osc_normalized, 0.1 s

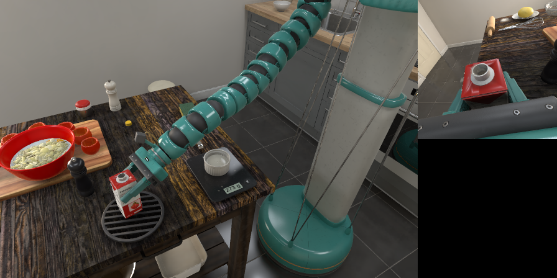R 956 78 126, 90 16 -40, 18 -98 0, 54. Camera 978 631 702, -36 -69 -62, -89 46 0

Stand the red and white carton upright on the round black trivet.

[-0.003, 0.002, -0.043, 0.000, 0.000, 0.000, 0.05]
